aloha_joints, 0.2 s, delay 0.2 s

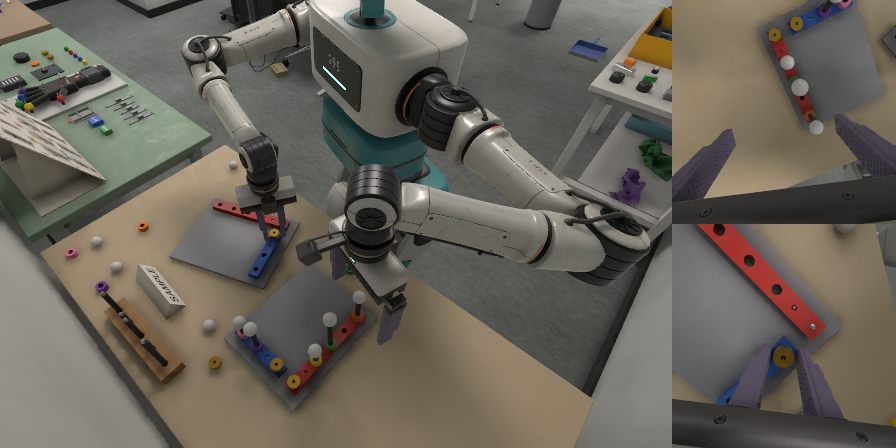R joints 84 4 -103 98 -98 77 -163, 348 46 44, 0 0 -100, -98 19 0, 33. L joints 93 92 -78 126 -81 103 -142, 310 400 228, 0 0 -100, 6 -100 0, 128. Torso joints 347. Base. Camera 489 645 804, -30 -56 -77, -88 47 0
[1.631, 1.603, -1.353, 2.196, -1.407, 1.794, -2.470, 1.00, 1.459, 0.078, -1.805, 1.718, -1.717, 1.352, -2.849, 0.26, 0.347, 0.000, 0.000, 0.000]

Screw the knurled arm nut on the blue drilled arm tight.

[1.631, 1.602, -1.353, 2.196, -1.407, 1.794, -2.470, 1.00, 1.461, 0.077, -1.806, 1.718, -1.716, 1.351, -2.889, 0.16, 0.347, 0.000, 0.000, 0.000]
